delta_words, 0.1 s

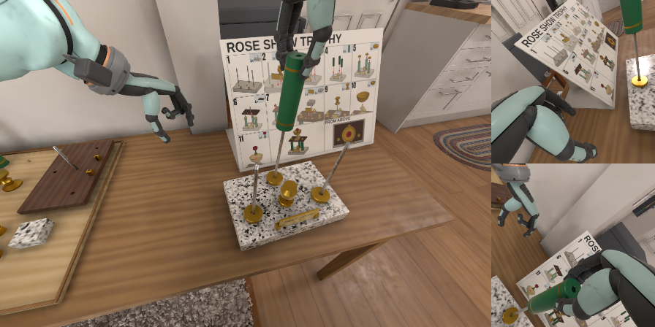R 67 88 258, -1 100 0, -45 -1 89, 21, tips 13 21 104, 20 54 105, 5 55 105. L -129 211 284, 20 97 -15, -52 -2 -85, 32, tips 13 -8 105, 13 -70 106, 6 -36 62. Base. Head 0 21. Camera 370, 0 74 68, 100 0 0

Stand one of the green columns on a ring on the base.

R down 5 close 15t502516496i499491497m500492497 L open 1t500500500i500500500m500500500 B500500500
